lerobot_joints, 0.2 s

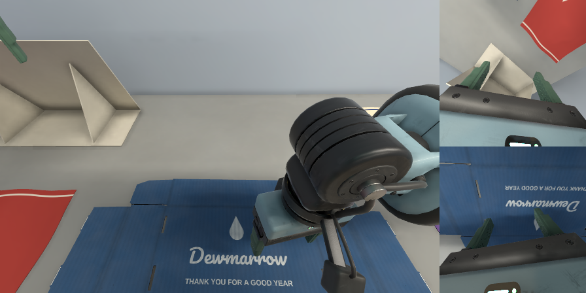R joints 122 33 -76 131 -88 100 -96, 382 -102 55, 5 2 -100, -23 97 0, 82. L joints 149 51 -77 80 97 -115 62, 561 368 273, 14 -3 -99, -50 86 -9, 88. Torso joints 257. Base. Head 0 42. Camera 242 0 384, 74 0 -67, 0 -100 0
{"right_j1.pos": 122.5, "right_j2.pos": 32.9, "right_j3.pos": -76.1, "right_j4.pos": 130.8, "right_j5.pos": -87.6, "right_j6.pos": 100.4, "right_j7.pos": -95.6, "right_grip.pos": 74, "left_j1.pos": 149.2, "left_j2.pos": 50.7, "left_j3.pos": -77.4, "left_j4.pos": 79.7, "left_j5.pos": 97.0, "left_j6.pos": -114.5, "left_j7.pos": 62.2, "left_grip.pos": 80, "t1.pos": 257.1, "forward.pos": 0.0, "left.pos": 0.0, "turn_left.pos": 0.0, "pan.pos": 0.0, "tilt.pos": 42.0}

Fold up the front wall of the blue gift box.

{"right_j1.pos": 122.6, "right_j2.pos": 33.0, "right_j3.pos": -76.1, "right_j4.pos": 129.4, "right_j5.pos": -87.7, "right_j6.pos": 100.6, "right_j7.pos": -96.2, "right_grip.pos": 78, "left_j1.pos": 148.8, "left_j2.pos": 51.7, "left_j3.pos": -78.4, "left_j4.pos": 84.4, "left_j5.pos": 100.1, "left_j6.pos": -113.3, "left_j7.pos": 57.6, "left_grip.pos": 83, "t1.pos": 256.6, "forward.pos": -0.1, "left.pos": -0.1, "turn_left.pos": 0.0, "pan.pos": 0.0, "tilt.pos": 41.8}
